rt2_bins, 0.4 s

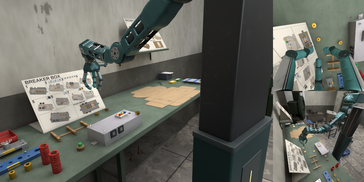R 663 72 184, 0 0 -100, -85 52 -1, 33, tips 0 -25 152, 22 13 152, -21 12 152. Base. Camera -332 488 433, 78 -57 -27, -60 -80 -6

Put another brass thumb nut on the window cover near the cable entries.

0 128 128 94 128 128 128 198 128 128 128 128 128 128 128 128 128 128 128 128
